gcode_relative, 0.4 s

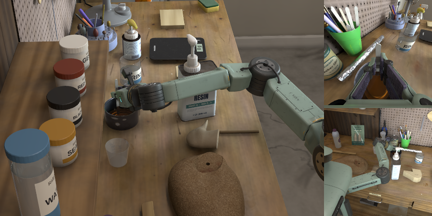R 817 -399 990, 42 -77 -48, -88 -48 1, 8. Base. Camera 760 1036 1980, -5 -81 -59, -100 6 0

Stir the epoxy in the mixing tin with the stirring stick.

G91 G1 X-11.8 Y39.6 Z-0.6 A0.0 B0.0 C0.0 S0.0
